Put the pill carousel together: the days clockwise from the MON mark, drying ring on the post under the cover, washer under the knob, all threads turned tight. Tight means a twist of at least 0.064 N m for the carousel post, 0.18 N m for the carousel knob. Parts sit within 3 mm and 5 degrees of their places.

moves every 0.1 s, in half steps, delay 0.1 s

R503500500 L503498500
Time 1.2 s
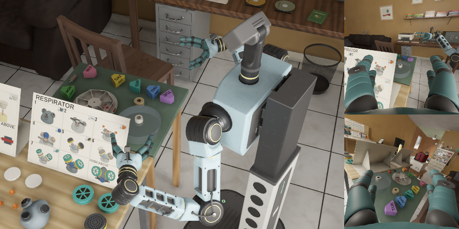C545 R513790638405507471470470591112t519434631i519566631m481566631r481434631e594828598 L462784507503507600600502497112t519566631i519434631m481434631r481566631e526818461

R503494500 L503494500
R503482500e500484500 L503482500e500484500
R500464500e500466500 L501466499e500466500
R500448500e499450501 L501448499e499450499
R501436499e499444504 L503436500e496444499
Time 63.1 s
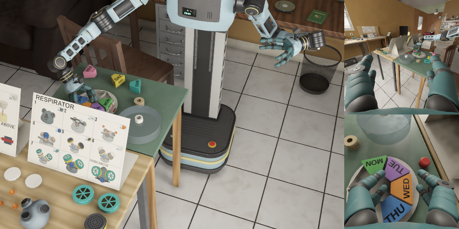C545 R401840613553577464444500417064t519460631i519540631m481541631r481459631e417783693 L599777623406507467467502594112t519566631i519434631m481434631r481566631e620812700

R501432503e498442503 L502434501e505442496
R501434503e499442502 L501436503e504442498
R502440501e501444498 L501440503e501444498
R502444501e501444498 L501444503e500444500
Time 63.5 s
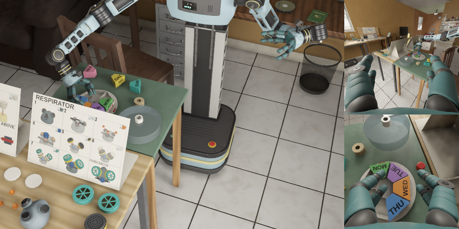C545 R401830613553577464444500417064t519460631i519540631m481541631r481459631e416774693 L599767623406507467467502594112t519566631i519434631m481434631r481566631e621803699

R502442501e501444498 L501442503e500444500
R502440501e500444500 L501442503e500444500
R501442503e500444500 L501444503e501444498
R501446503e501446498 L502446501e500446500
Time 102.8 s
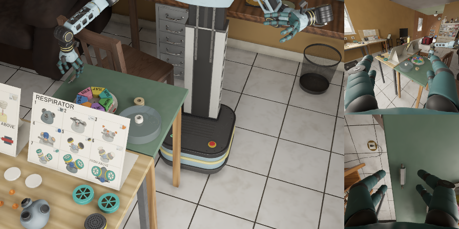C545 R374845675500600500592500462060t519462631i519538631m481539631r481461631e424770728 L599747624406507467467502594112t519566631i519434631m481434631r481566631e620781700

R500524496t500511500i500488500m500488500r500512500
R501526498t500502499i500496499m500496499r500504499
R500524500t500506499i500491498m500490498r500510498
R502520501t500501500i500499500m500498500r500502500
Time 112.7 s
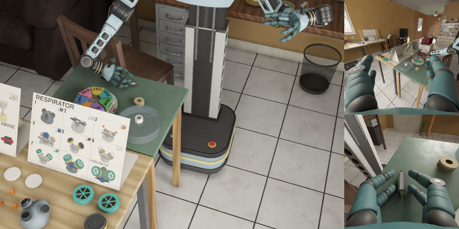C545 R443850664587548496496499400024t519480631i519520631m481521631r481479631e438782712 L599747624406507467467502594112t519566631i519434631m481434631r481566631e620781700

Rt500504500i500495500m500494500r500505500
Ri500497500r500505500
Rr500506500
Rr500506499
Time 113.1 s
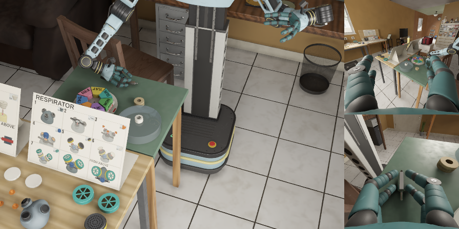C545 R443850664587548496496500400012t519486631i519514631m481516632r481479632e438782712 L599747624406507467467502594112t519566631i519434631m481434631r481566631e620781700

R503504499500500500500r500507499
Rr500508499
Rr500509498
Rm500499499r500510498
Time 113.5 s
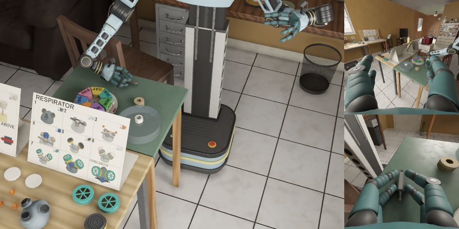C545 R443850664587548497496500400012t519486631i519514631m481514632r481481632e438782712 L599747624406507467467502594112t519566631i519434631m481434631r481566631e620781700

Rr500510498
Rr500510498
Rr500511498
Rr500511497
Rm500497499
Rr500511496
hold
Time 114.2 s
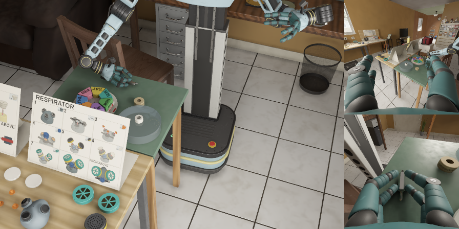C545 R443850664587548497496500400012t519486631i519514631m481515631r481484632e438782712 L599747624406507467467502594112t519566631i519434631m481434631r481566631e620781700

Rm500496499r500511496
R500502500r500511496
R500496500m500495499
R500488500r500512496
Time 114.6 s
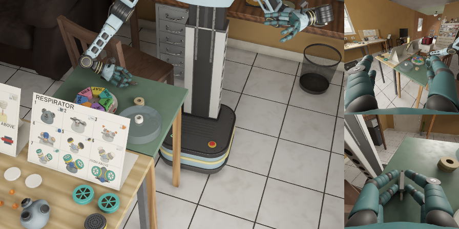C545 R443850664587548497496500400012t519486631i519514631m481515631r481485632e438782712 L599747624406507467467502594112t519566631i519434631m481434631r481566631e620781700

R500478500m500494499
R502470501
R501464503m500491497
R501462503m500490497r500508497e495496529
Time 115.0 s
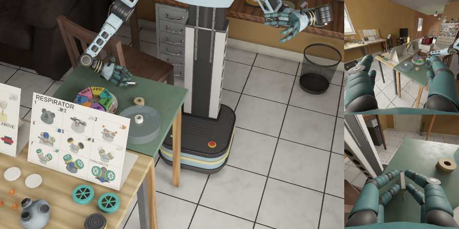C545 R443848664587549497496500400012t519486631i519514631m481518633r481488631e439782715 L599747623406507467467502594112t519566631i519434631m481434631r481566631e620781700

R501470503m500489496e493494521
Rm500488496r500507497
hold
Rm500487495r500507497
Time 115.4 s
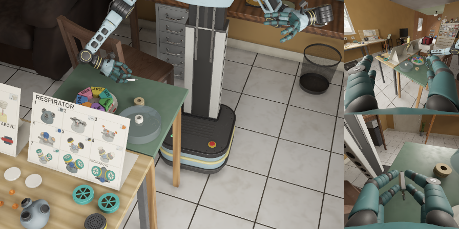C545 R443843664587549496496500400012t519486631i519514631m481517632r481488631e438781719 L599747623406507467467502594112t519566631i519434631m481434631r481566631e620781700

Rm500487495r500507497
Rm500487495
Rm500487495
Rm500487495
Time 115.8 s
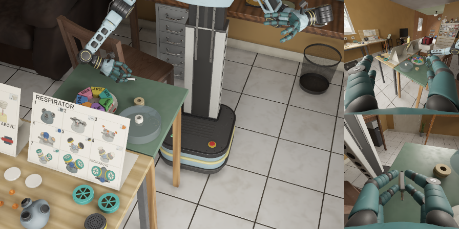C545 R443843664587548496496500400012t519486631i519514631m481516632r481486631e438781719 L599747623406507467467502594112t519566631i519434631m481434631r481566631e620781700

hold
Rm500487495r500509496
hold
Rr500510496
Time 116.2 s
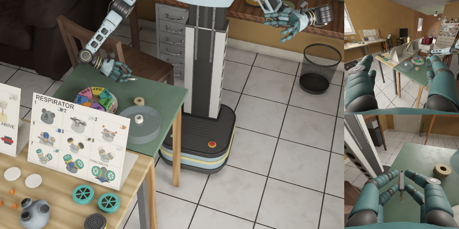C545 R443843664587548496496500400012t519486631i519514631m481514631r481485631e438781719 L599747623406507467467502594112t519566631i519434631m481434631r481566631e620781700

hold
hold
Rr500511496
Rm500487495
hold
R502498501r500512496
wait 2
Rr500513496
hold
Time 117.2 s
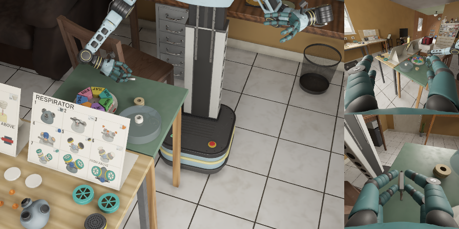C545 R443842664587548496496500400012t519486631i519514631m481514631r481485631e438781719 L599747623406507467467502594112t519566631i519434631m481434631r481566631e620781700

Rr500513495
Rm500487494
Rr500514495
R498476499501500503500e491494520
R495444497501500507500e475482541
R482420479500496528500r500514494e455464551
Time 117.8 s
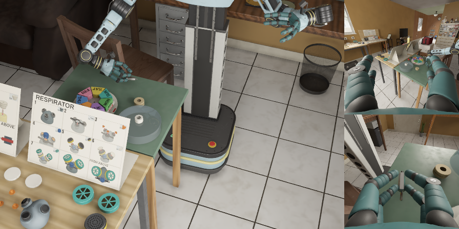C545 R443842664587549496496500400012t519486631i519514631m481514631r481485632e438781719 L599747623406507467467502594112t519566631i519434631m481434631r481566631e620781700

R468414455499494555500m500486494e445454536
R455428429499490580500e445454508
R446446417499490596500m500486495r500514494
R441464409497490604500
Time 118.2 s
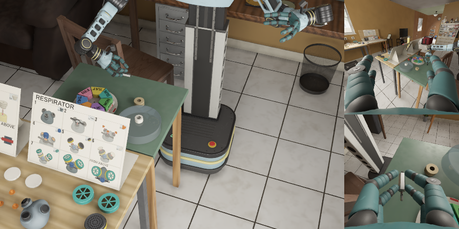C545 R438830658572569500499500400012t519486631i519514631m481514631r481486631e430775726 L599747624406507467467502594112t519566631i519434631m481434631r481566631e620781700

R435472408493490606500
R432478409491488605500
R429482410490488607500
R429494410488488606500
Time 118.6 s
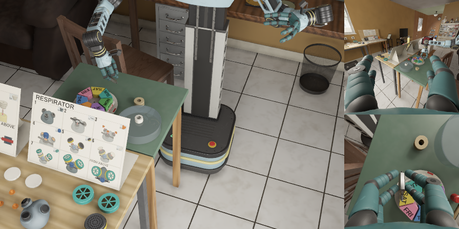C545 R427826644523597502506501400012t519486631i519514631m481514631r481486631e424770718 L599747623406507467467502594112t519566631i519434631m481434631r481566631e620781700

R428510411487490605500e521512434
R444534429487490584500e531524449
R464558454491492557500
R484558479
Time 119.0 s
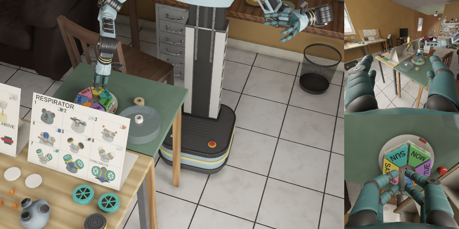C545 R414827629467594496512500401012t519486631i519514631m481514631r481486631e426771707 L599747623406507467467502594112t519566631i519434631m481434631r481566631e620781700

R493542496
R499522502
R500512504m500485494
hold
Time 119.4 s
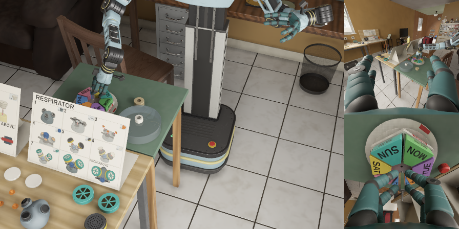C545 R411835626456589494514500401012t519486631i519514631m481514631r481486631e429774705 L599747623406507467467502594112t519566631i519434631m481434631r481566631e620781700

R501504503r500514495
hold
hold
hold
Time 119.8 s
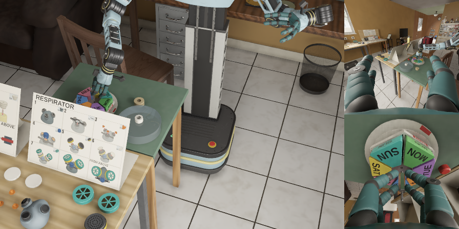C545 R411836626456589494514500401012t519486631i519514631m481514631r481486631e429774705 L599747623406507467467502594112t519566631i519434631m481434631r481566631e620781700

R501500503r500515494
R501504503499500497500
R501508503
R502512501498500495500
R502512501499500497500
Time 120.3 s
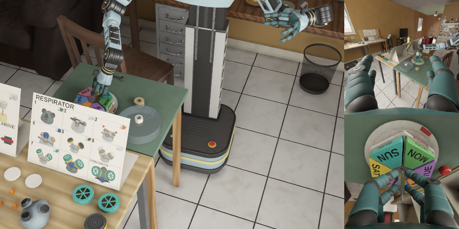C545 R411836627457590494514500401012t519486631i519514631m481514631r481486631e429774705 L599747623406507467467502594112t519566631i519434631m481434631r481566631e620781700

R502512501
R501512503
Rm500485493
hold
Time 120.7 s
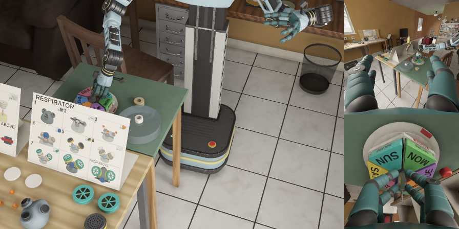C545 R412839627458590493514499401012t519486631i519514631m481514631r481486631e430775705 L599747623406507467467502594112t519566631i519434631m481434631r481566631e620781700

hold
hold
R499500502502500492500r500515493
R499500502503500486500
R500498500504500477500
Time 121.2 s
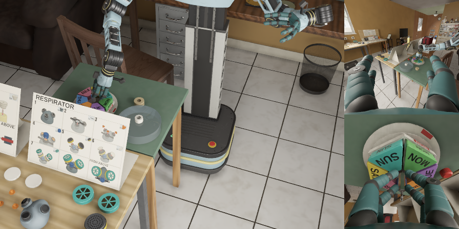C545 R412839627458591494514499401012t519486631i519514631m481514631r481486631e430775705 L599747623406507467467502594112t519566631i519434631m481434631r481566631e620781700

R500498500503500474500
R497498501502500476500
R497500501502500480500
R499502502501500487500m500484494
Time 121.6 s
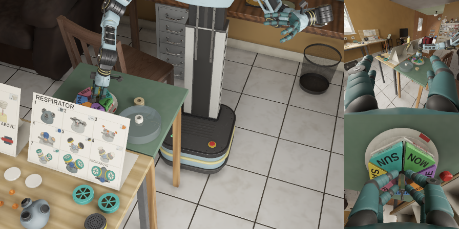C545 R412839627470595496514500401011t519486631i519514631m481514631r481486631e429774704 L599747623406507467467502594112t519566631i519434631m481434631r481566631e620781700

R499502502
hold
Rr500515494
hold
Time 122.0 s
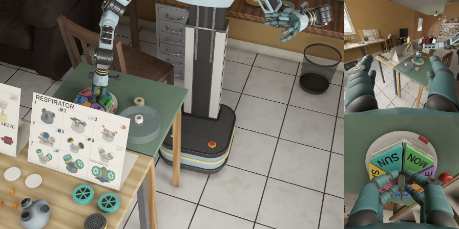C545 R412839627476597496514499401011t519486631i519514631m481513631r481486631e429773704 L599747623406507467467502594112t519566631i519434631m481434631r481566631e620781700

hold
Rt500493500i500507500m500492495r500508495
Rm500494495r500506495
Rm500495495r500505496
Rm500496497r500505497
Rm500497498r500504498
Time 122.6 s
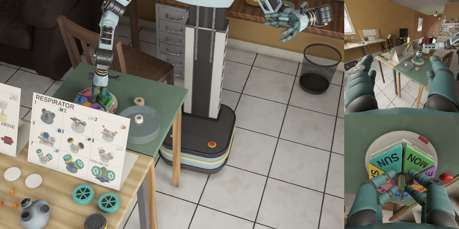C545 R412840627476597496514499401025t519480631i519521631m481515629r481485629e429773704 L599747623406507467467502594112t519566631i519434631m481434631r481566631e620781700

Rm500498499r500502499
R499500506502480497500m500499499r500501499
R496500511504442489500m500499500r500501500
R490500517510402483500m500501501r500500501
R484500521515372478500m500502501r500498501
R480500519519356479500m500503501r500497501
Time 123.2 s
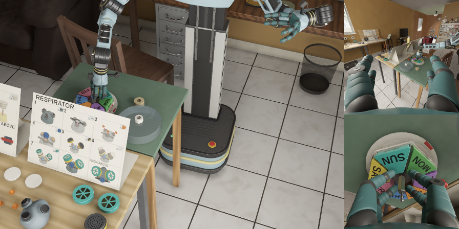C545 R411840628482598493537500407025t519479631i519521631m481515629r481485629e426771707 L599747623406507467467502594112t519566631i519434631m481434631r481566631e620781700

R478500515519350483500m500504501r500496501
R478498511518352489500m500504501r500496501
R478496506515358494500r500497501
R482496504511386497500
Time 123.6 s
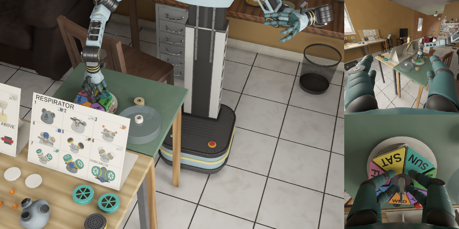C545 R408840630497600495593501464025t519479631i519521631m481519630r481481630e421766706 L599747623406507467467502594112t519566631i519434631m481434631r481566631e620781700

R487496502507430499500
hold
R499498502
R501500503500498500500
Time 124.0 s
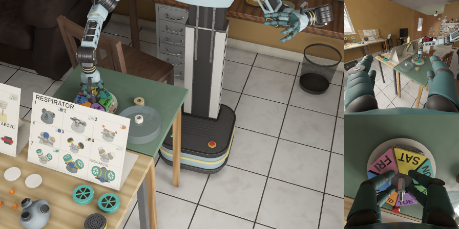C545 R406840630500600499599500513025t519479631i519521631m481521631r481480631e420763703 L599747623406507467467502594112t519566631i519434631m481434631r481566631e620781700

hold
hold
Rm500492501r500508500
Rr500509500
Rm500491500r500509500
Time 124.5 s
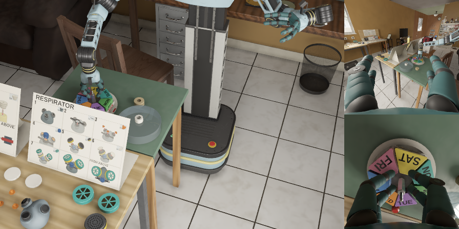C545 R406840631500600500599500514025t519479631i519521631m481519631r481481631e420764703 L599747623406507467467502594112t519566631i519434631m481434631r481566631e620781700

Rm500491499r500510499
Rm500489498r500510499
Rm500488497r500511498
hold
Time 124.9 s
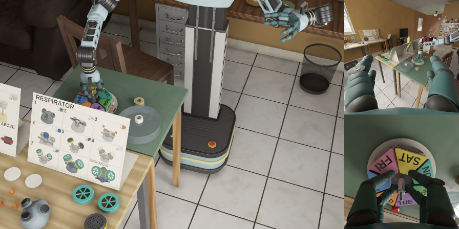C545 R406840631500600499599500513025t519479631i519521631m481513633r481486633e420763703 L599747623406507467467502594112t519566631i519434631m481434631r481566631e620781700

Rr500512496
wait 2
R508500502500546500500
R517500503500594500500
R523502499500632500500
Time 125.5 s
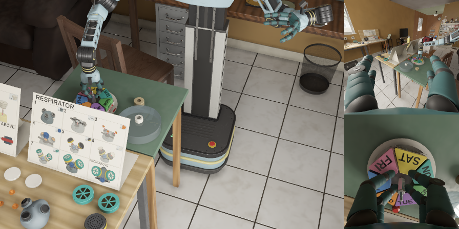C545 R406840631500600499600500509025t519479631i519521631m481513633r481486633e420764703 L599747623406507467467502594112t519566631i519434631m481434631r481566631e620781700

R525502493500646500500
R521502487501650498500
R519502483501652498500
R514502480498652499500
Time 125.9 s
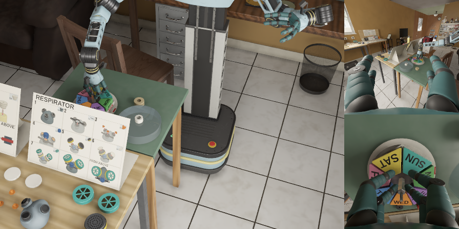C545 R410840630499600500579500438025t519479631i519521631m481513633r481486633e423767703 L599747623406507467467502594112t519566631i519434631m481434631r481566631e620781700

R510502478500652500500
R504502477498652499500
R498502476500652500500
R492502477500652500500
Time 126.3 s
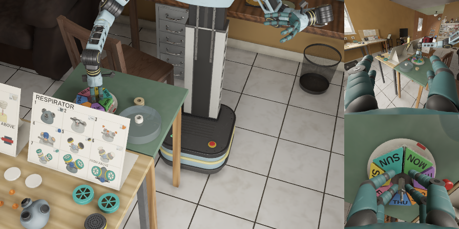C545 R411840626500600500506500400025t519479631i519521631m481513633r481486633e428771699 L599747623406507467467502594112t519566631i519434631m481434631r481566631e620781700

R488502480500652500500
R482502483498652499500
R480502486497652501500
R476502493499652502500
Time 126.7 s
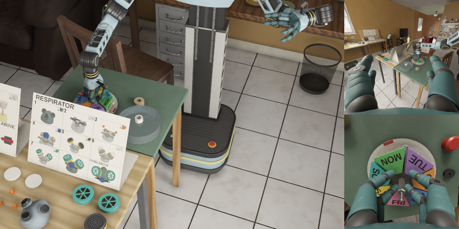C545 R410840622500600501437501423025t519479631i519521631m481513633r481486633e433773694 L599747623406507467467502594112t519566631i519434631m481434631r481566631e620781700

R474502497499652502500
R473502503500652500500
R474502509500652500500
R476502514500652500500
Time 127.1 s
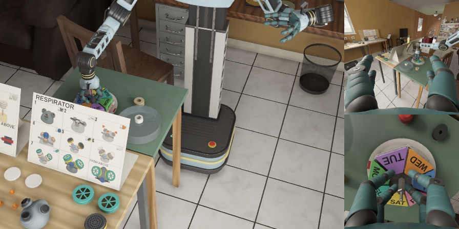C545 R406840621500600500400500507025t519479631i519521631m481513633r481486633e436774690 L599747623406507467467502594112t519566631i519434631m481434631r481566631e620781700

R479502518499652502500
R484502523499652502500
R489502524501644503500e520516509
R494502519502604501500
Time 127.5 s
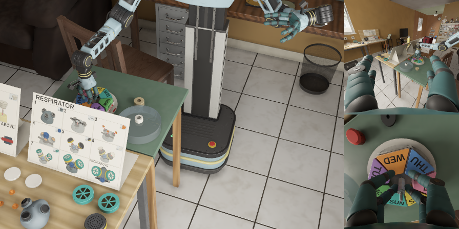C545 R403840622501600500431501573025t519479631i519521631m481513633r481486633e440776689 L599747623406507467467502594112t519566631i519434631m481434631r481566631e620781700

R498502512502558501500
hold
hold
hold
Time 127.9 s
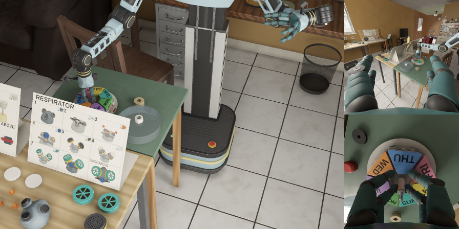C545 R402840625500600500481500598025t519479631i519521631m481513633r481486633e441777690 L599747623406507467467502594112t519566631i519434631m481434631r481566631e620781700

R501502503500500500500
hold
R500502504500502500500m500494498r500506498
R500502504500504500500m500499500r500499500
R502502501500480500500t500498500i500502500m500502500r500498500
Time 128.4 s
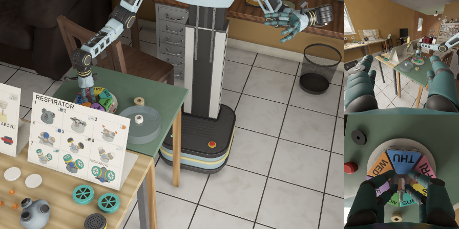C545 R402840625500600500482500598025t519479631i519521631m481513633r481485633e441777690 L599747623406507467467502594112t519566631i519434631m481434631r481566631e620781700

R505500491500432500500t500497500i500503500m500504500r500497500
R509498484499384502500t500499500i500499500
R511496481499356502500t500501500
R516496484500346500500m500506499r500495499
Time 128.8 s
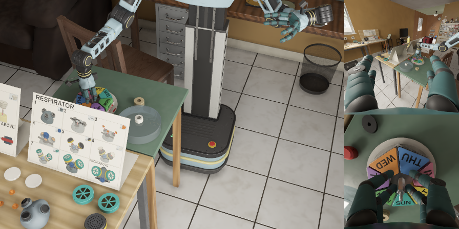C545 R402840624500600500447500585028t519477631i519522631m481516633r481482633e440776690 L599747623406507467467502594112t519566631i519434631m481434631r481566631e620781700

R519496488500344500500m500506499r500495498
R523496492500344500500t500501500m500504499r500497498
R524496498500344500500m500501499r500500499
R526496503500344500500
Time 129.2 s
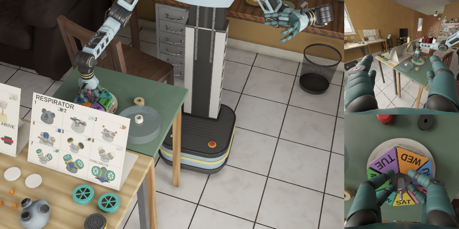C545 R405840621499600500401499513025t519479631i519520631m481521632r481478632e437774690 L599747623406507467467502594112t519566631i519434631m481434631r481566631e620781700

R526496508501344498500
R522496515501344498500
R519498520501344498500r500501500e467486530
R514500524501344498500
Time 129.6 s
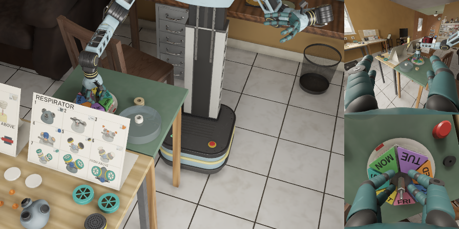C545 R409839622499600500426499432025t519479631i519520631m481521631r481479632e434774694 L599747623406507467467502594112t519566631i519434631m481434631r481566631e620781700

R509500526501344498500
R504500525501344498500
R499498527501344498500
R494498527501344498500
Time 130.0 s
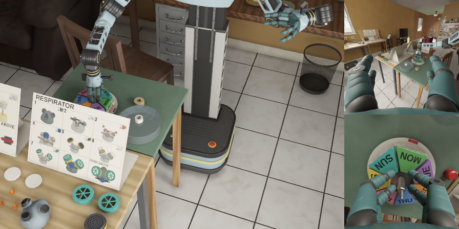C545 R411839625499600500494500400025t519479631i519520631m481521631r481479632e428771699 L599747623406507467467502594112t519566631i519434631m481434631r481566631e620781700

R489498524501344498500
R484500521500344500500
R479500516500344500500
R477500512500344500500
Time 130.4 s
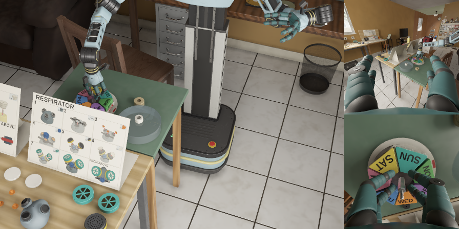C545 R409840629500600500580500440025t519479631i519520631m481521631r481479632e423767703 L599747623406507467467502594112t519566631i519434631m481434631r481566631e620781700

R475498507500344500500
R477498501500344500500
R478498494500342500500
R481498494499370502500
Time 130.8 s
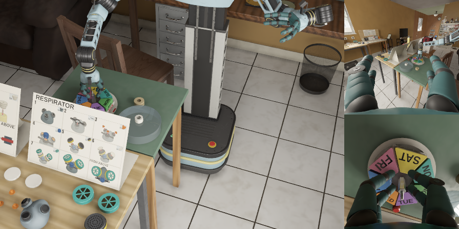C545 R405840630500600500597500523025t519479631i519520631m481521631r481479632e420764703 L599747623406507467467502594112t519566631i519434631m481434631r481566631e620781700

R487498495499416502500
hold
R499498502
hold
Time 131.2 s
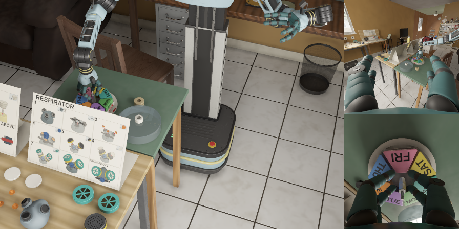C545 R403840629500600500576500565025t519479631i519520631m481521631r481479632e420762701 L599747623406507467467502594112t519566631i519434631m481434631r481566631e620781700

hold
Rm500492500r500508500
Rm500491500r500510500
Rm500490500r500510499
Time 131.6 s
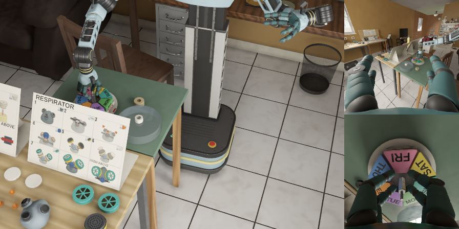C545 R403840629500600500576500565025t519479631i519520631m481517631r481483632e419762701 L599747623406507467467502594112t519566631i519434631m481434631r481566631e620781700

Rm500490498r500509498
Rm500488498r500512497
Rm500488497
Rr500512496
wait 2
R506500506500548500500
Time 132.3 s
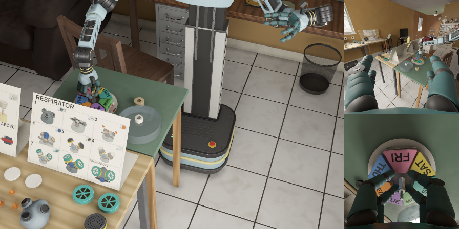C545 R403839629500600499576500565025t519479631i519520631m481514633r481487633e419762701 L599747623406507467467502594112t519566631i519434631m481434631r481566631e620781700

R513500510500596500500
R521500512500636500500
R526502508500652500500
R526502503500656500500
